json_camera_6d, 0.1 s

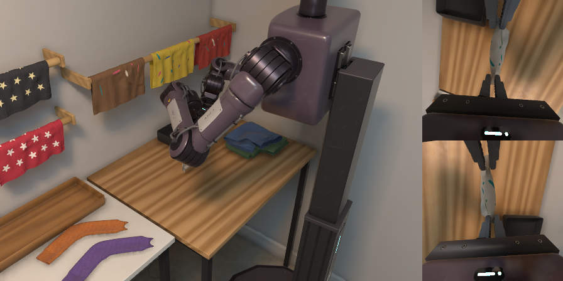R -45 -42 1602, -27 82 50, -86 -44 27, 8. L -100 12 1517, -14 69 71, 85 45 -27, 9. Base. Camera 1822, 3 -84 -54
{"right": {"position": [-0.045, -0.042, 1.602], "rotation": [-0.441, 0.355, -0.824, -0.856, -0.443, 0.267], "gripper": 0.008}, "left": {"position": [-0.100, 0.012, 1.517], "rotation": [0.502, -0.567, 0.653, 0.853, 0.448, -0.266], "gripper": 0.009}, "base": [0.000, 0.000, 0.000]}

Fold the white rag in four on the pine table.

{"right": {"position": [-0.062, -0.071, 1.614], "rotation": [-0.415, 0.364, -0.834, -0.862, -0.451, 0.232], "gripper": 0.007}, "left": {"position": [-0.113, -0.015, 1.527], "rotation": [0.482, -0.568, 0.667, 0.859, 0.455, -0.234], "gripper": 0.007}, "base": [0.000, 0.000, 0.001]}
